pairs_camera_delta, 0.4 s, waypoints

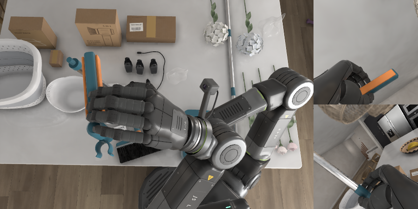R -98 -17 736, -98 6 17, -3 -98 19, 15, tips 15 30 124, 21 61 125, 4 60 125, -12 58 121, -27 58 109. L -85 0 390, -99 -10 10, 6 35 94, 20, tips 15 -28 124, 22 -63 125, 4 -63 125, -12 -64 121, -27 -62 109. Camera 2171, 1 -28 -96

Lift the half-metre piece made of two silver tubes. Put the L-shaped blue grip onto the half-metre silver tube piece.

R: position x=-24 y=+75 z=-27 rotation rx=-1.2 ry=-14.3 rz=-10.5 grip=-14 thumb thumb_x=+0 thumb_y=+17 thumb_z=-5 index index_x=+0 index_y=-9 index_z=-3 middle middle_x=+0 middle_y=-3 middle_z=-1 ring ring_x=+0 ring_y=-3 ring_z=-1 little little_x=+0 little_y=+0 little_z=+0 | L: position x=+0 y=+0 z=+0 rotation rx=+0.1 ry=+0.0 rz=+0.1 grip=-15 thumb thumb_x=+2 thumb_y=-27 thumb_z=-10 index index_x=-2 index_y=+14 index_z=-5 middle middle_x=+0 middle_y=+6 middle_z=-2 ring ring_x=+0 ring_y=+3 ring_z=-1 little little_x=+1 little_y=+1 little_z=+0
